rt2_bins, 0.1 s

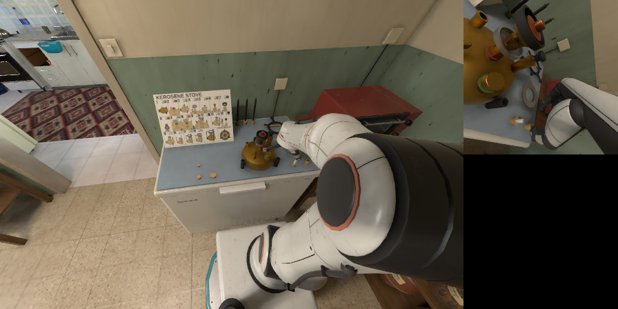R 473 -254 123, -11 -49 -87, 96 -27 3, 24, tips 21 35 176, 22 99 178, 9 61 105, -14 57 94, -30 55 84. Base. Head -8 50. Camera 17 145 708, 64 -9 -77, -14 -99 0

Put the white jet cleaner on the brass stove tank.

0 127 126 122 127 128 126 211 128 128 128 128 128 128 128 128 128 128 128 128 128 128 128 128 128 128 128 128
